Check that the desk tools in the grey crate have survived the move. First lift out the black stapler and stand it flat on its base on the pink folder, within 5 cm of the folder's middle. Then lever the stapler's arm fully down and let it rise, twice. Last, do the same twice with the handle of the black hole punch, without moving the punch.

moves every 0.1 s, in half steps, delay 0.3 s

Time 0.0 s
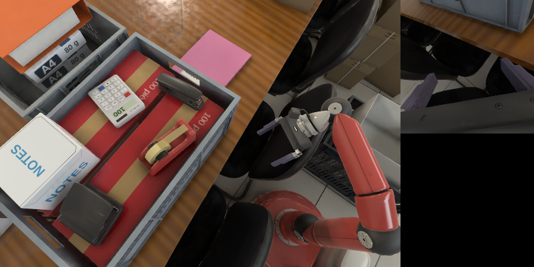C570 R555685305427561470477519595110e619666240

hold
R502494499
R502484499e500484500
R500470500e500468500
R501456502e500456500
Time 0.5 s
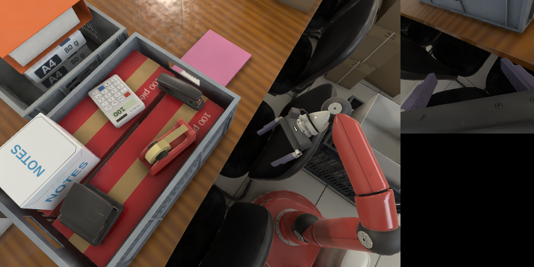C570 R555685305427561470477519595110e619666240

R503446501e499456503
R502444499e499456503
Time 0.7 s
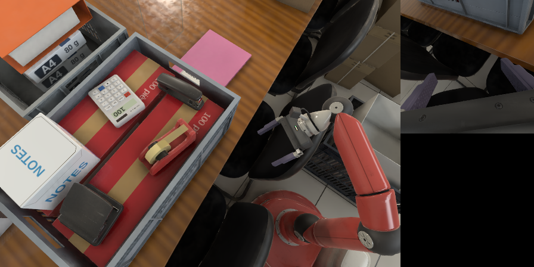C570 R555682305427562470477519595110e619663240

R500452500e500456500
R500454500e500456500
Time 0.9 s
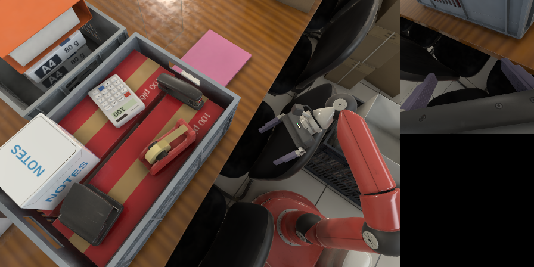C570 R555677305427562470477519595110e619658240

R500456500e500456500
R502458499e500456500
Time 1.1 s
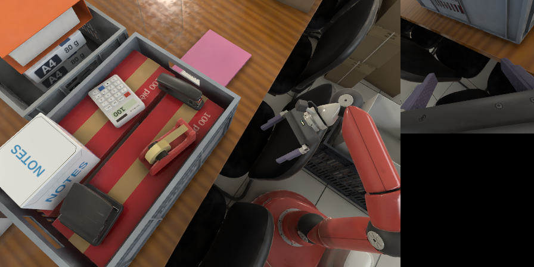C570 R555671305427562470477519595110e619654241

R502458499e500456500
R503456501e500456500
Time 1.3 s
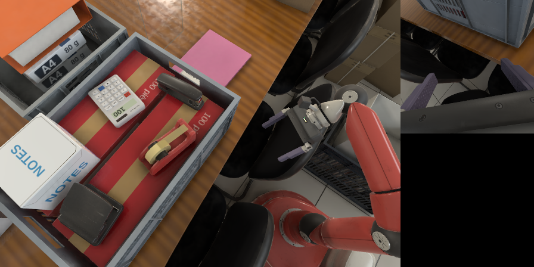C570 R555668305427562470477519595110e619651241

R501458502e500456500
R500466500e501456497
